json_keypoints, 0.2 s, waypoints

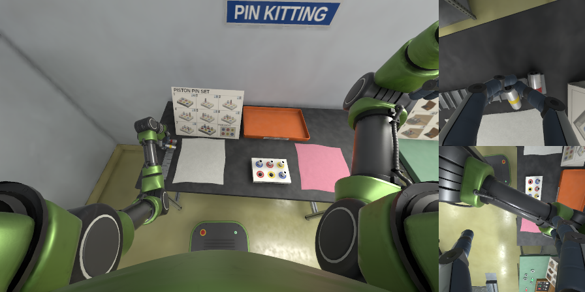R 235 -343 1501, 0 0 -100, 100 0 0, 126, tips 0 -75 146, 12 74 147, -12 74 147. L 597 330 905, -6 9 -99, 92 -38 -9, 5, tips 0 12 144, 12 -1 144, -12 -20 147. Base. Head 0 57. Camera 104 -1 1655, 54 0 -84, 0 -100 0
{"right": {"points": [235.0, -343.5, 1621.2, 161.6, -343.5, 1501.4, 307.7, -343.5, 1501.1], "thumb": [0.0, -74.8, 145.6], "index": [11.5, 73.6, 146.7], "middle": [-11.5, 73.6, 146.7]}, "left": {"points": [604.8, 319.2, 1023.9, 609.0, 325.4, 903.5, 585.8, 335.0, 905.8], "thumb": [0.0, 12.1, 144.5], "index": [11.5, -0.8, 143.7], "middle": [-11.5, -19.6, 147.0]}, "base": [0.0, 0.0, 0.000], "head": [-0.001, 1.000]}

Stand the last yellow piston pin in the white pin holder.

{"right": {"points": [234.8, -343.5, 1621.2, 161.6, -343.4, 1501.3, 307.7, -343.4, 1501.1]}, "left": {"points": [601.0, 268.6, 1032.7, 605.9, 313.6, 921.1, 587.4, 320.3, 924.8], "thumb": [0.0, 0.1, 139.5], "index": [11.5, 4.2, 141.7], "middle": [-11.5, -2.6, 141.0]}}
